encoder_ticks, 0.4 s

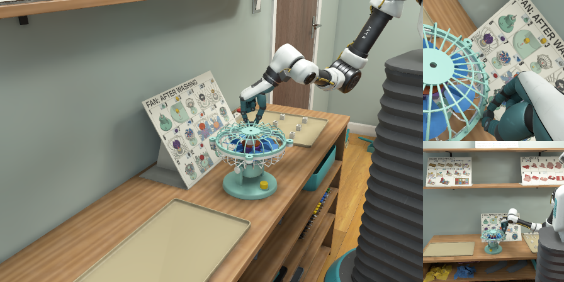R joints 4 22 106 -6 -86 49, 437 -408 174, 1 0 -100, 68 -73 1, 2, tips 17 35 124, 17 59 125, 6 45 63, -10 43 56, -22 42 51. Torso joints 455. Base. Camera 1330 347 627, -63 -66 -41, -72 69 -2
2099,2301,3259,1984,1072,2611,2,17,35,124,17,59,125,6,45,63,-10,43,56,-22,42,51,455,0,0,2048

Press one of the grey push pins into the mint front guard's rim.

2100,2303,3266,1987,1062,2609,0,17,36,124,17,58,125,6,45,63,-10,43,55,-22,42,51,455,0,0,2048
